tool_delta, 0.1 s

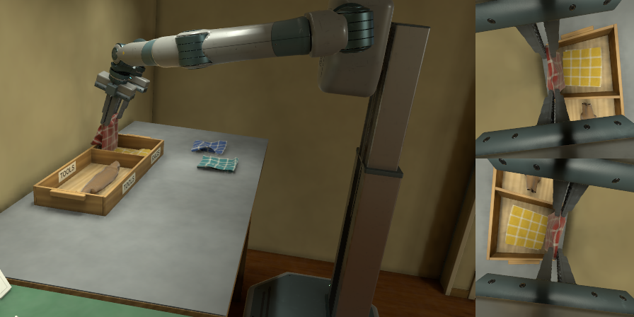R -411 450 1624, -32 94 -7, -94 -31 13, 11. L -425 451 1520, -29 94 16, 94 31 -13, 4. Base. Camera 604, 3 34 94, 99 -10 0

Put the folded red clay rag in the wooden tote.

R498478511492500499496 L498522511508500501499 B500500500
